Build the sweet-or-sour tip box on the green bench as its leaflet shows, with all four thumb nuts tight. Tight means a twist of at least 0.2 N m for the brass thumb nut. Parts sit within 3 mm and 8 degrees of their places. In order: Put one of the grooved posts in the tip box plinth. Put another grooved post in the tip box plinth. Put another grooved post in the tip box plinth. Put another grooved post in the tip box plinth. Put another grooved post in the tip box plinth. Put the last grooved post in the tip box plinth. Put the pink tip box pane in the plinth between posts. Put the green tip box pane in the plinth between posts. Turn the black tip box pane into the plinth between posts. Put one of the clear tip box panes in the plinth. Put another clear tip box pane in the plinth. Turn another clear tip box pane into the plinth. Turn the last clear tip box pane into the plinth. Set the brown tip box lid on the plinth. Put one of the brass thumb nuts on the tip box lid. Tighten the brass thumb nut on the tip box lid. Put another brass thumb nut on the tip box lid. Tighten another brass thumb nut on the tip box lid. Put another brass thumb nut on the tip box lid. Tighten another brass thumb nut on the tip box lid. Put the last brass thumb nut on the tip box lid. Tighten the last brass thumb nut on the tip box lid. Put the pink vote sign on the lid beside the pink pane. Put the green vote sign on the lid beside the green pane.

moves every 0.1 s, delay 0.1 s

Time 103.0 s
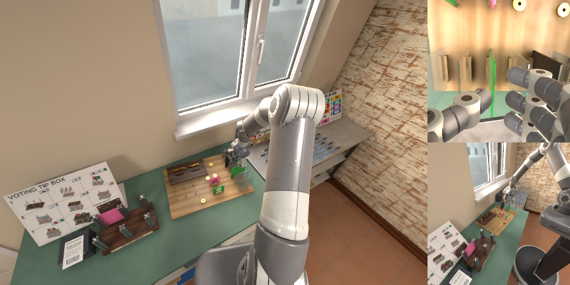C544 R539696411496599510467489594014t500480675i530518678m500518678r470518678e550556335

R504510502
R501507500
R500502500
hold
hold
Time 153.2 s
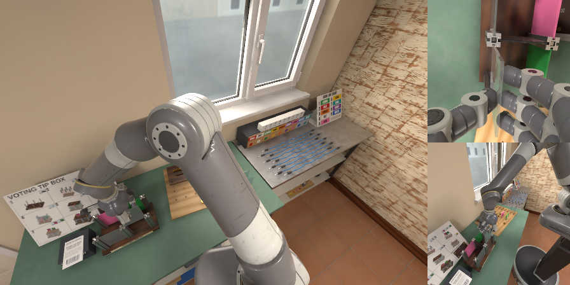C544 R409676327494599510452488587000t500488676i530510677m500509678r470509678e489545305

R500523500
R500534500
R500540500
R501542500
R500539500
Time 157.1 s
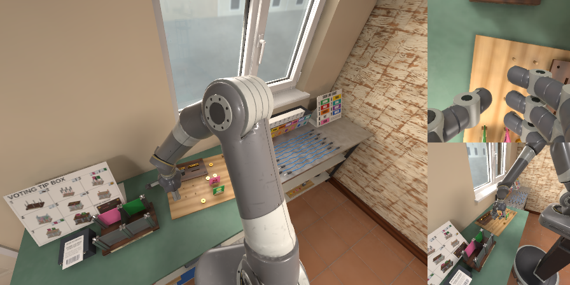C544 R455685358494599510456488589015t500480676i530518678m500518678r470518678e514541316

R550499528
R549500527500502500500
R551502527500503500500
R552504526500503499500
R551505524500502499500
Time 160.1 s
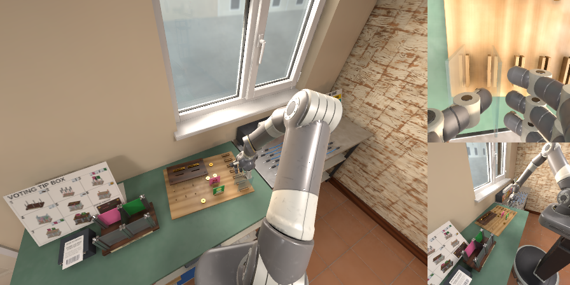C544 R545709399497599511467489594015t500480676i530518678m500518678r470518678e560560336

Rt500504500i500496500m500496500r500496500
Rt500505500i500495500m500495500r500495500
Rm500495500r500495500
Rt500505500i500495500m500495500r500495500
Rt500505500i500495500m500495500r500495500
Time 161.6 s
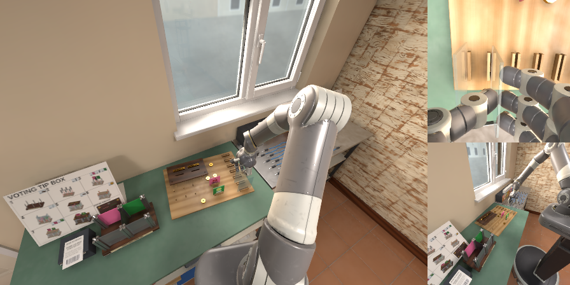C544 R545701399497599511467489594000t500488675i530510677m500509677r470509678e560555331

R494494498
R486489496
R476485493
R467483490
R459479487e481485488
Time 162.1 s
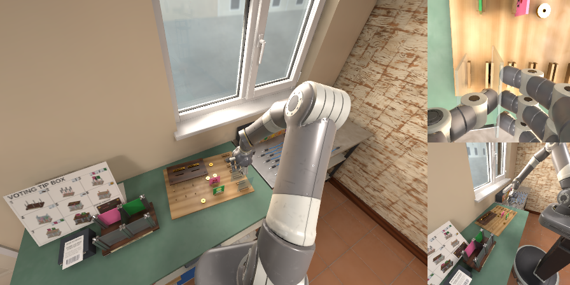C544 R537696397497599511467489594000t500488675i530510677m500509677r470509678e557552329

R453477485e479484487
R450477485499496500500e477485487
R448477485499492500500e479487487
R449478485500488500500
R449478484500485501500
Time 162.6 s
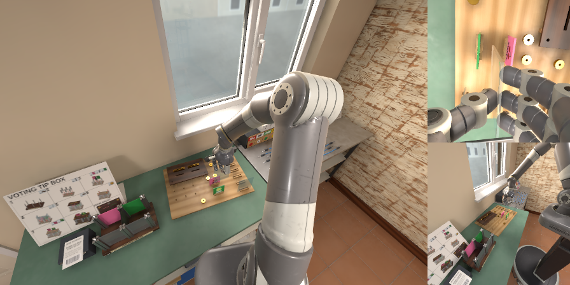C544 R510683389496599510459489591000t500488675i530510677m500509677r470509678e544543322

R448480482499484501500
R448482481499483500500
R448484481500481500500
R448486480500480500500
R448487478500479501500
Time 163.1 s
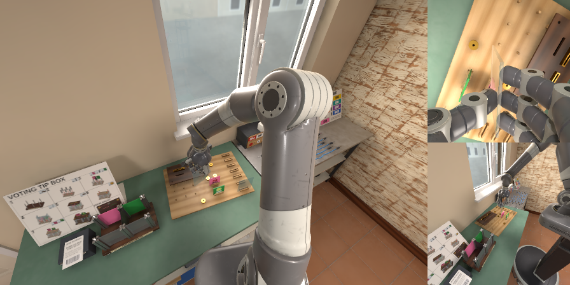C544 R478673378493599508429489569000t500488675i530510677m500509677r470509678e534539317

R448489478499479501500
R449490477499479500500
R448492476500478500500e486506508
R448493475500478501500
R449494475500478501500
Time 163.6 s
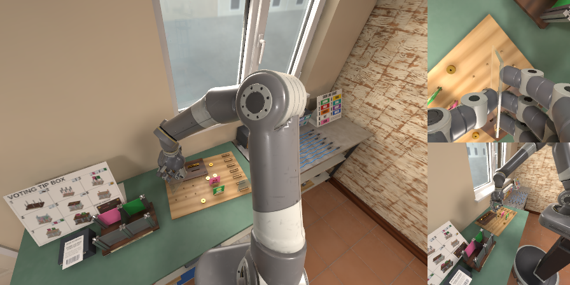C544 R451668366490599505408489538000t500488675i530510677m500509677r470509678e527541319

R449496474500478501500
R448497473499479501500
R449497473500479500500
R450498473500479501500
R449498472500480501500
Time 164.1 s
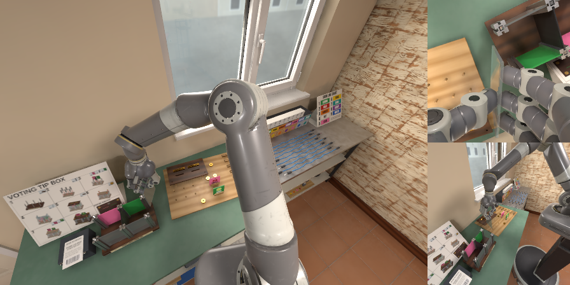C544 R422666351489599500401489497000t500488675i530510677m500509677r470509678e514547324

R449499473500481501500
R449500472500483501500e465521505
R449500472500484501500e463522502
R450499472500485501500e461523497
R450500471500487501500e460523493
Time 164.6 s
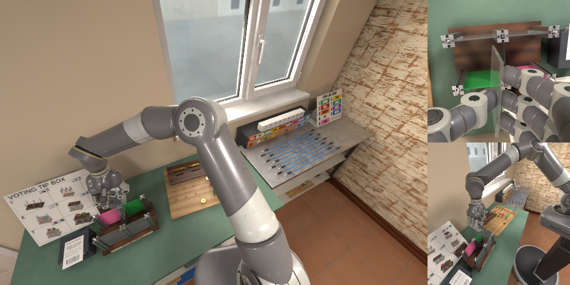C544 R391665334490599495409488461000t500488675i530510677m500509677r470509678e490561327

R452500473501492501500e461522489
R456500475
R464501480500499501500
R472502484
R482505490
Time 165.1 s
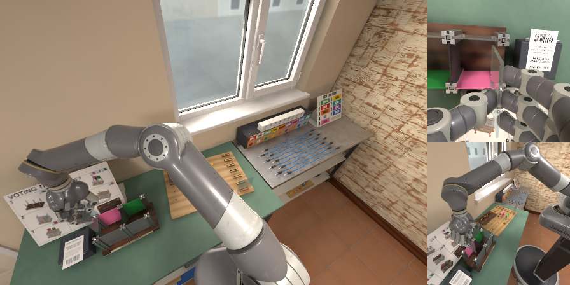C544 R369666321490599494412488453000t500488675i530510677m500509677r470509678e471572320

R491508495
R497512499
R500514500
R500509500
hold
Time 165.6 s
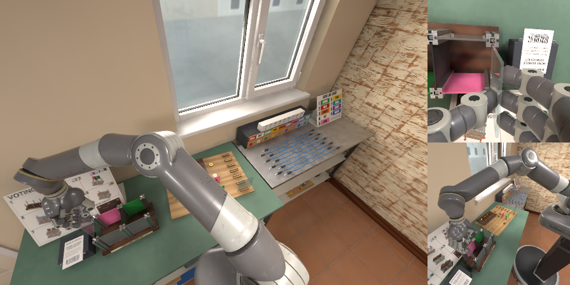C544 R366672320490599494412488453000t500488675i530510677m500509677r470509678e468576319

hold
hold
hold
R500503500
R500507500
R500509501
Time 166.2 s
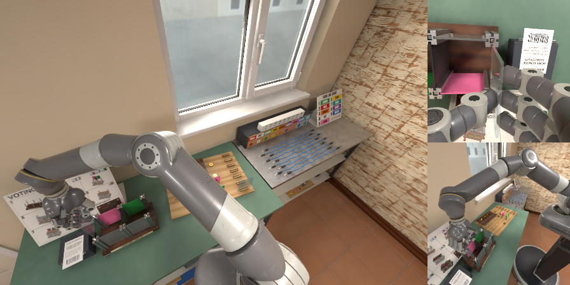C544 R366673320489599494412488454000t500488675i530510677m500509677r470509678e468577320

R501508500
R501504500
hold
hold
hold
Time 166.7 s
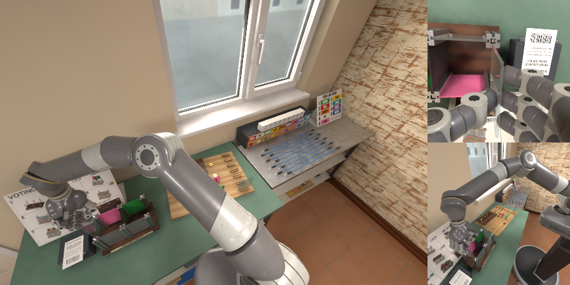C544 R366676320489599494412488454000t500488675i530510677m500509677r470509678e468578320

R500510500
R500523500
R500535500
R500541500
R501542500e492523506
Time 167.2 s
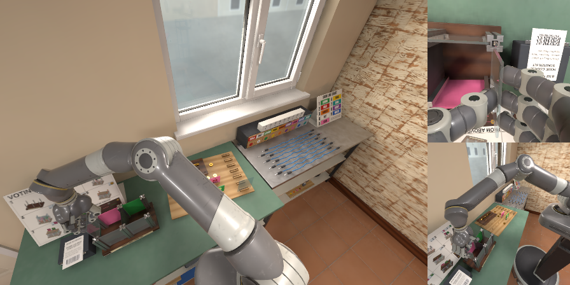C544 R366688320490599494412488454000t500488675i530510677m500509677r470509678e466582321

R501539500e493522505
R501530500e495517504
R501520500
R501509500
R500502500501500500500
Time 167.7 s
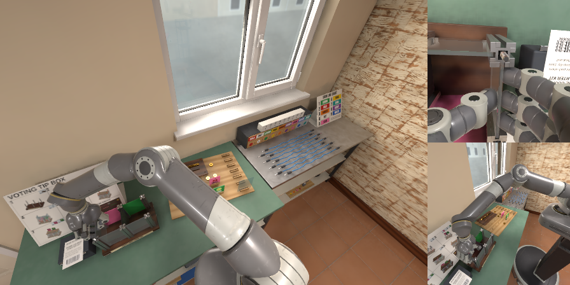C544 R366705320489599494412488454000t500488675i530510677m500509677r470509677e462592323

hold
hold
Rt500516493i500491497m500491497r500491497
Rt500506498i500497499m500497499r500497499
Rt500499500i500501500m500501500r500501500
Rt500498500i500502500m500502500r500502500
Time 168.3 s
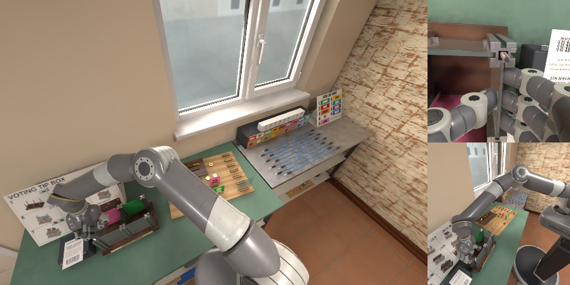C544 R366704320489599495412488454000t500487676i530510678m500510678r470510678e462592323

Rt500497500i500503500m500503500r500503500
Rt500496500i500504500m500504500r500504500
Rt500494500i500506500m500506500r500506500
hold
Rt500497500
hold
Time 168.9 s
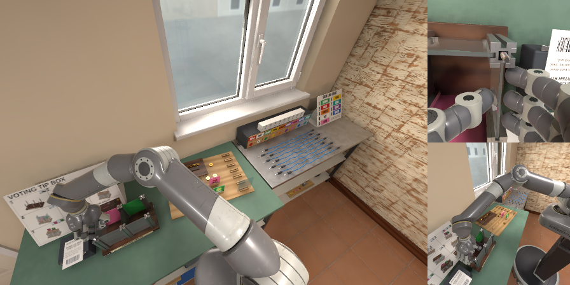C544 R366705320490599495412488454012t500481676i530517678m500516678r470516678e462593323

R500498500
R501488500
R501478500
R501476500
R503481501
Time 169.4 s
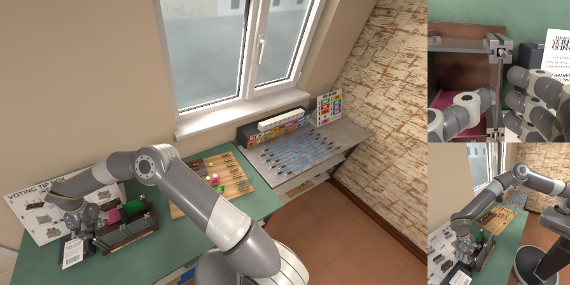C544 R366700320489599495412488453014t500480676i530518678m500518678r470518678e463589322

R510488504
R520493507
R532495510
R542495514499501500500
R550495517499503500500e538475519
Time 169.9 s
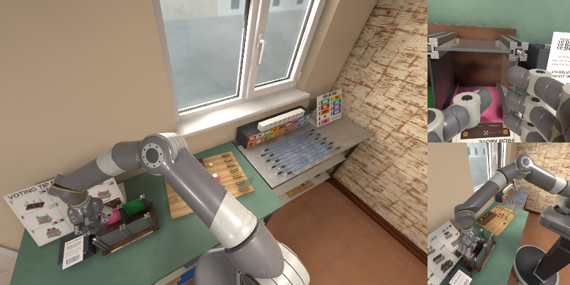C544 R377693324489599495412488454014t500480676i530518678m500518678r470518678e475577327

R555496519500505499500e541475517
R558496519500509499500
R557496519499512499500
R558497519499514499500
R558498519500516499500
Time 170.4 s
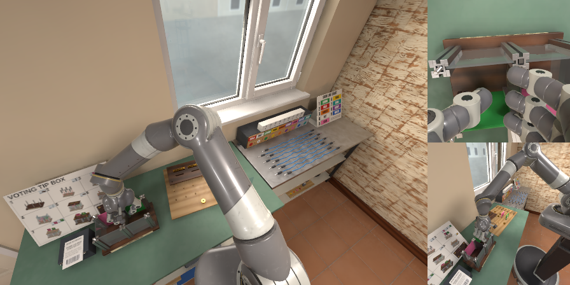C544 R405691333488599496407488466014t500480676i530518678m500518678r470518678e493565333

R557498519500518499500
R557498520499518499500
R557499521499519499500
R557499521500520499500
R557500520500520499500e531484491
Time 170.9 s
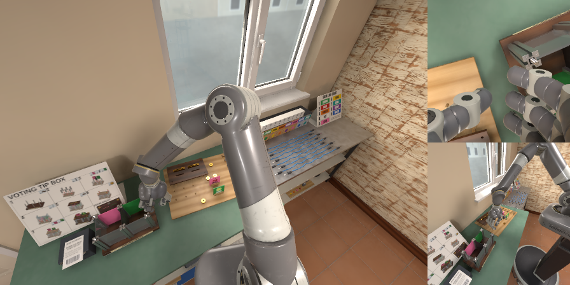C544 R440690345488599501401488504014t500480676i530518678m500518678r470518678e517549327

R557500520500521499500
R557501522500521500500
R556501521500521500500
R556502521499522499500
R556502522499521499500
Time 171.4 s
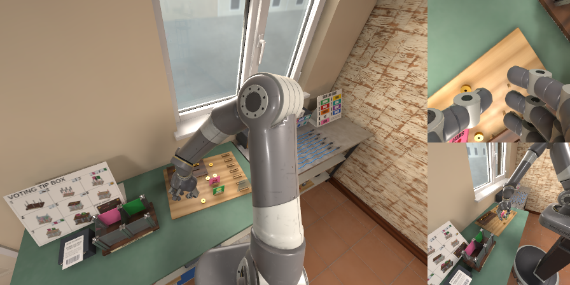C544 R469690356489599505409488539014t500480676i530518678m500518678r470518678e530543323

R556503522500520499500
R557503522500521499500
R556503522500520500500
R555503523500519500500e524502499
R556504523500518499500e524503500
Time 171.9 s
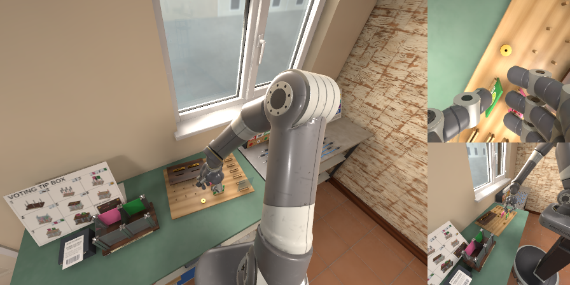C544 R501692368492599508432489572014t500480676i530518678m500518678r470518678e542541320

R556504522500517499500
R556504522500516499500
R554504522500515499500
R550504521500512500500
R544504518501509500500
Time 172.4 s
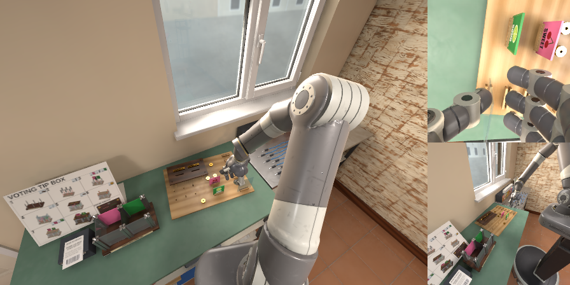C544 R535694381495599509461489591014t500480676i530518678m500518678r470518678e559545321

R536504514501505499500
R525504510
R513507506
R505510502
R501507500
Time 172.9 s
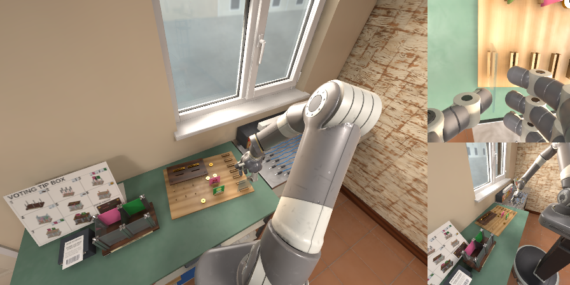C544 R549697387496599510466489593014t500480676i530518678m500518678r470518678e564549322

hold
hold
hold
R499507501
R499513501499501500500
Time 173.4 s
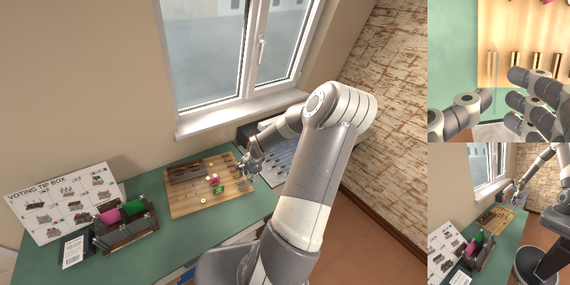C544 R549699387496599511466489593014t500480676i530518678m500518678r470518678e564550323

R500517500
R500517500
R500515500
R500511500
R499506500
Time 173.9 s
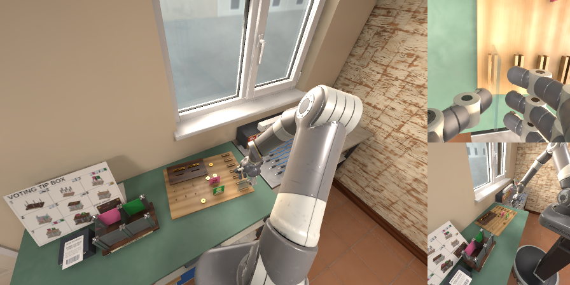C544 R549707387496599510467490594014t500480676i530518678m500518678r470518678e564555329

R500501500
hold
hold
Rt500504500i500496500m500496500r500496500
Rm500495500r500495500
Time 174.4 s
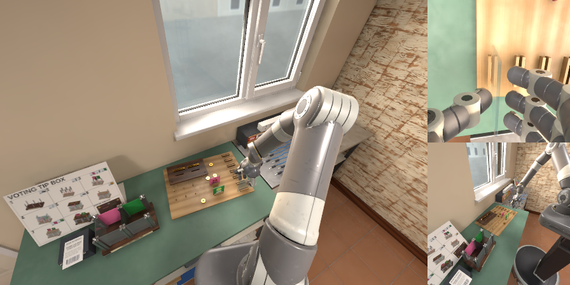C544 R549709387496599510467490594014t500480676i530518678m500518678r470518678e563555330

Rt500504500i500496500r500495500
Rt500504500i500495500m500495500r500495500
Rt500504500m500495500r500495500
Rt500504500i500495500m500495500r500495500
Rt500499500i500495500m500495500r500495500
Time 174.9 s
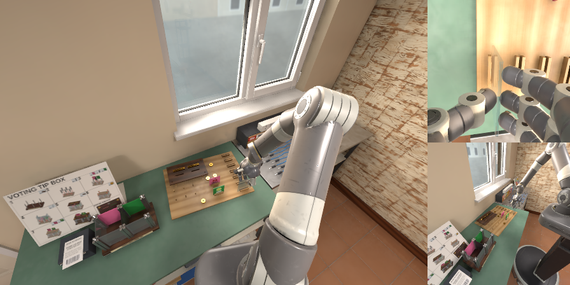C544 R549709387496599510467490594002t500486676i530511678m500511678r470511678e564555330

Rt500503499i500499500m500498499r500498499
Rt500513494i500495497m500494497r500494497
Rt500522489i500492495m500491495r500491495
R500499500t500524488i500490495m500489495r500489495
R500493500t500522489i500489496
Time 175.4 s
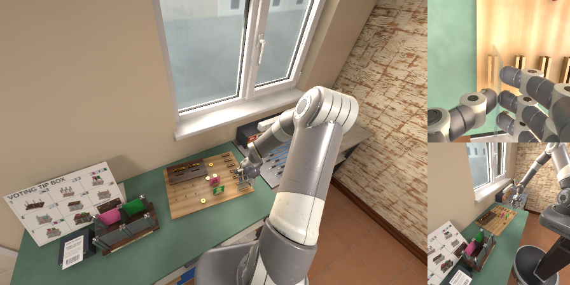C544 R549709387496599510467490594000t500487675i530510677m500509678r470508678e564555330

R500487500i500489496r500489495
R500483500
R499483499i500489495
R500490500
R500497500
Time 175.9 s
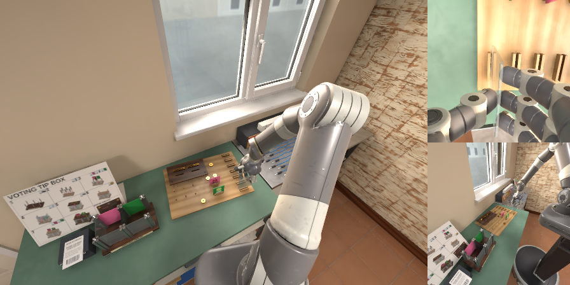C544 R549701387497599510467490594000t500487675i530509677m500509678r470508678e564551326

hold
hold
R494496497e501497497
R486491495e496493494
R477488491
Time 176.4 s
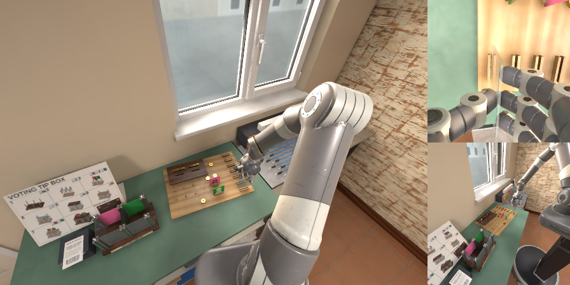C544 R547700386496599510467490594000t500487675i530509677m500509678r470508678e564551325

R467486487500499500500
R460483485500496500500
R454481483500491500500
R451481481500486500500
R450482480500482500500
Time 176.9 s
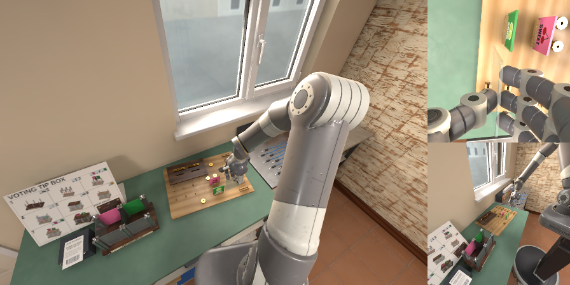C544 R523690378495599510455489589000t500487675i530509677m500509678r470508678e551541318

R450482481499478501500
R450482482499476501500
R450483482500475501500
R449484482500474500500
R448485482499473500500
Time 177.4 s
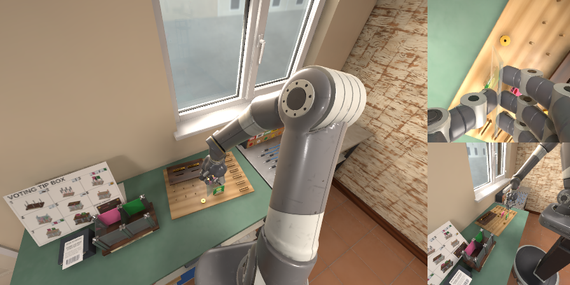C544 R498681368492599508423489563000t500487675i530509677m500509678r470508678e545538313

R448485483499473501500e495503506
R448486484500473501500e494506510
R448488485500472501500e490508513
R446489485499473501500e486510516
R446490485499474501500e484512519
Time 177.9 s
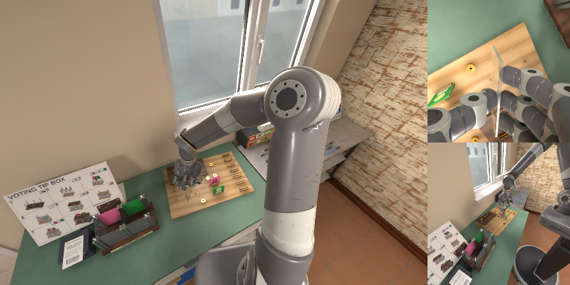C544 R468673359489599502402489515000t500487675i530509677m500509678r470508678e539539317

R446490486500474501500e480513520
R446491487500476501500e476515520
R445492487500478501500e473517519
R446493487500480501500e470518516
R449494487500483500500e468517513
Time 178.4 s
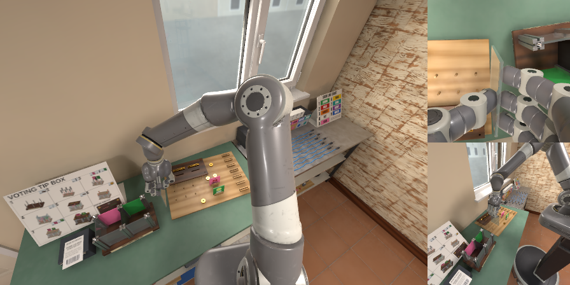C544 R435668351489599495407488465000t500487675i530509677m500509678r470508678e524549329

R454494488500487500500e469516510
R462496490500493501500
R471499493
R482503496501500501500
R491507498
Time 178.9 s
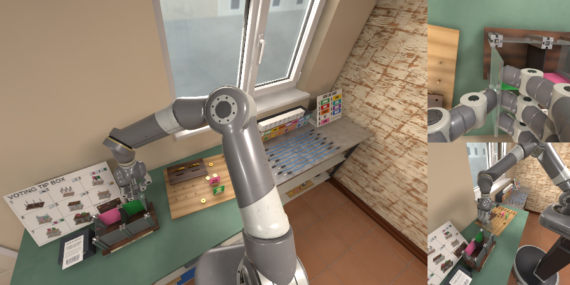C544 R416667346490599494412489454000t500487675i530509677m500509678r470508678e510556332

R497512499
R500514500
R501509500
hold
hold
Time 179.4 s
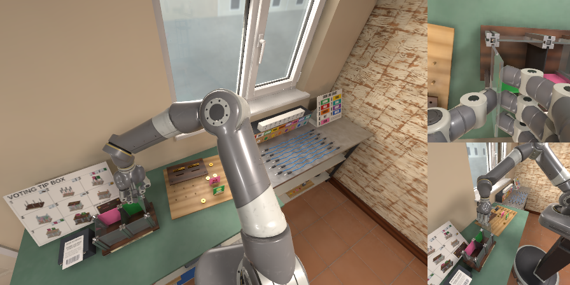C544 R415672346490599495412488454000t500487675i530509677m500509678r470508678e508558333

hold
hold
R499501500500499500500
R499503500499498500500
R500505500
R500506500
